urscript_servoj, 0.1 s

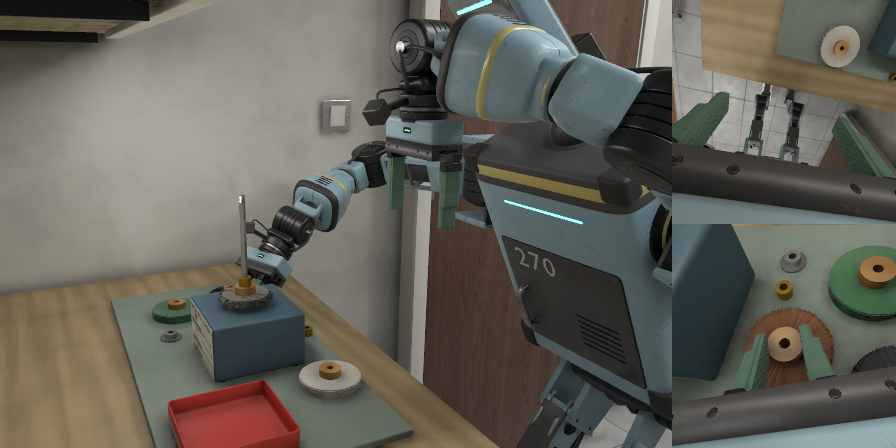R joints 117 80 -110 109 -114 23 22, 562 -393 48, 71 28 -64, 37 -93 1, 32. L joints 145 19 -84 92 119 -103 78, 432 49 325, 0 0 -100, 0 -100 0, 110. Torso joints 416. Base. Camera 876 700 507, -43 -87 -25, -90 44 1
servoj([2.0411, 1.3917, -1.9252, 1.9096, -1.9905, 0.4054, 0.3779]) # right
rq_move(180) # right
servoj([2.5249, 0.3315, -1.4688, 1.6034, 2.0697, -1.8040, 1.3566]) # left
rq_move(0) # left
set_torso([0.416])
set_base([0.000, 0.000, 0.0000])

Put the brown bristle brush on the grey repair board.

servoj([2.0317, 1.3883, -1.9259, 1.9038, -1.9985, 0.3981, 0.3833]) # right
rq_move(203) # right
servoj([2.5247, 0.3305, -1.4690, 1.6016, 2.0696, -1.8044, 1.3559]) # left
set_base([0.000, 0.000, 0.0001])
